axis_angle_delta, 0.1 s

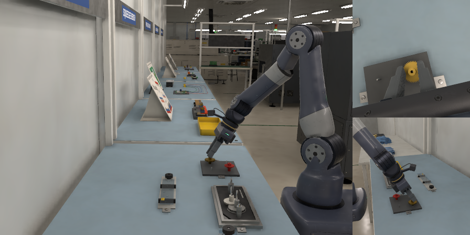R 424 -196 52, 51 6 -86, 11 -99 0, 24. Camera 454 1160 481, 8 -97 -21, -100 -8 2

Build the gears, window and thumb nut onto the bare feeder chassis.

position: 0.0 0.1 -0.8; rotation: -0.83 -0.53 -0.15 0.1
